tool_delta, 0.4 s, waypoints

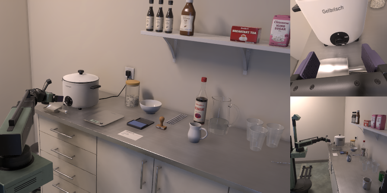R -539 632 1894, 53 27 80, 84 0 -55, 94. Base. Camera 737, 2 30 95, 100 -5 0

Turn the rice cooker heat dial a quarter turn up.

done
